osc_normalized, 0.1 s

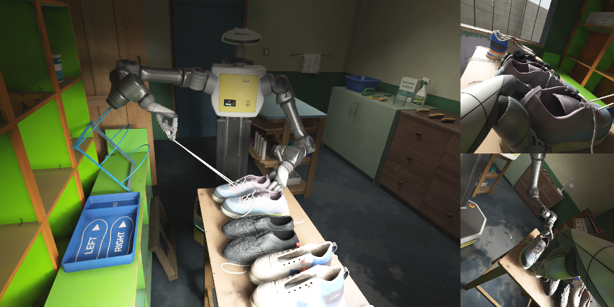R 628 -311 466, 20 10 -97, -29 96 3, 0, tips 21 61 131, 16 68 138, 7 49 68, -11 47 60. L 648 79 237, 7 -78 -63, -100 -6 -2, 66, tips 11 -5 134, 27 -87 136, 8 -88 135, -11 -91 131. Base. Camera 1611 -123 869, -90 6 -43, 4 100 5

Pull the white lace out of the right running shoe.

[-0.049, 0.002, 0.041, 0.024, 0.009, 0.051, 1.00, 0.000, 0.000, 0.000, 0.000, 0.000, 0.000, 0.000, 0.000, 0.000, 0.000, 0.000, 0.000, 0.000, -0.002, 0.000, 0.000, 0.000, 0.000, 0.01, 0.000, 0.000, 0.000, 0.000, 0.000, 0.000, 0.000, 0.000, 0.000, 0.000, 0.000, 0.000, 0.000, 0.000, 0.000]
